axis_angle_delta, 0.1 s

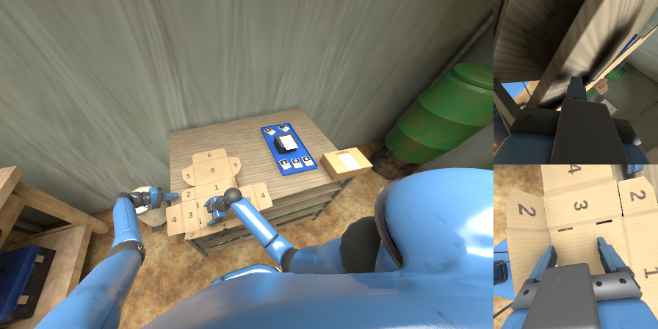R 447 66 824, 17 56 -81, 98 -2 19, 80. L 598 217 824, 16 -82 -54, 41 -45 80, 0. Base. Head -17 52. Camera 101 -22 1607, 59 -18 -79, -29 -96 0

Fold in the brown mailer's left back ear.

right position: -0.3 0.0 -0.2; rotation: -0.02 -1.00 0.00 7.3; gripper: 8.0
left position: 0.0 -0.6 -0.2; rotation: 0.63 0.66 0.42 0.1
base: 0.0 0.0 0.0
